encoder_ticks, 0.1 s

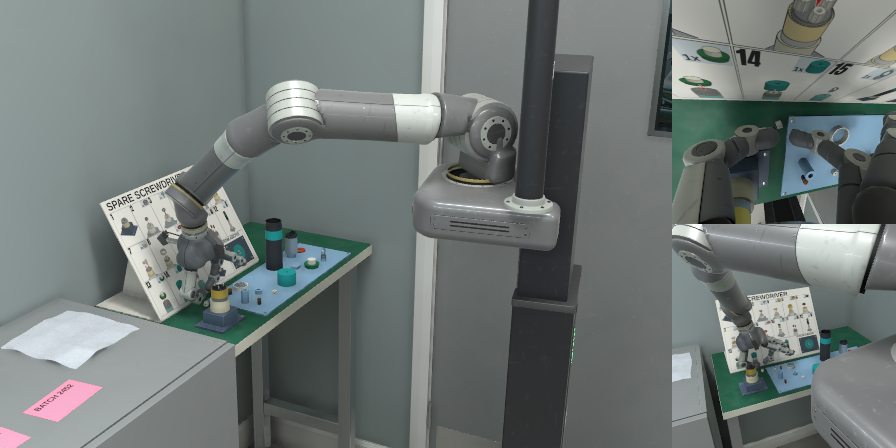R joints -38 78 -48 81 35 51 67, 683 17 29, 3 -27 -96, -14 -96 26, 12, tips 0 -19 157, 30 124 157, 0 16 160, -30 125 157. Torso joints 852. Base. Camera -199 1776 899, 29 -90 -34, -95 -30 0
1610,2937,1506,2967,2449,2629,2808,12,0,-19,157,30,124,157,0,16,160,-30,125,157,852,0,0,2048

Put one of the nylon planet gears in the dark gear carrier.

1608,2951,1500,2960,2463,2632,2803,12,0,-18,157,30,124,157,0,16,160,-30,124,157,852,0,0,2048
